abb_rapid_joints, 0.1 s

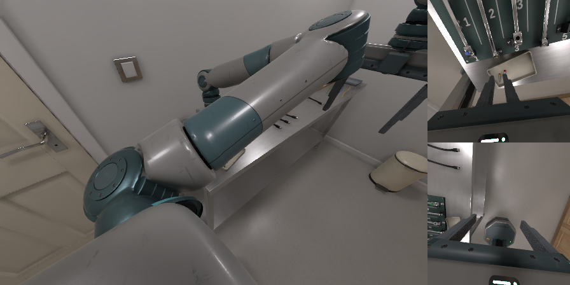R joints 118 -5 -97 58 -61 97 -117, 628 111 294, 0 0 -100, 0 -100 0, 128. L joints 113 -10 108 125 69 82 158, 385 423 84, -8 -30 -95, 99 -11 -4, 24. Torso joints 648. Camera 105 68 518, 43 59 -69, 81 -59 0
T_ROB_R: MoveAbsJ [118.2,-4.7,-97.3,58.3,-61.2,96.8,-117.0], vmax, fine, tool0;
T_ROB_R: g_MoveTo 128.0;
T_ROB_L: MoveAbsJ [112.8,-10.2,108.0,124.6,68.6,82.3,158.2], vmax, fine, tool0;
T_ROB_L: g_MoveTo 24.3;
Set_torso [647.6];

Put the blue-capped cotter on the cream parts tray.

T_ROB_L: MoveAbsJ [112.6,-14.4,102.9,130.1,71.8,75.7,159.7], vmax, fine, tool0;
